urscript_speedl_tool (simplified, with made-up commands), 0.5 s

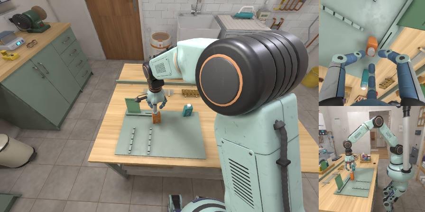R -17 544 412, 1 100 0, 8 0 100, 36, tips 0 -26 146, 23 13 146, -23 13 146. Base. Camera 683, 0 78 62, 100 0 0

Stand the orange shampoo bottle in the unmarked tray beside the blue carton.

speedl(in_tool([0.003, -0.008, 0.055, 0.00, 0.00, 0.02]), a=5)
rq_move(191)
set_thumb([0.000, 0.000, 0.000])
set_index([0.000, 0.000, 0.000])
set_middle([0.000, 0.000, 0.000])
set_base([0.000, 0.000, 0.000])
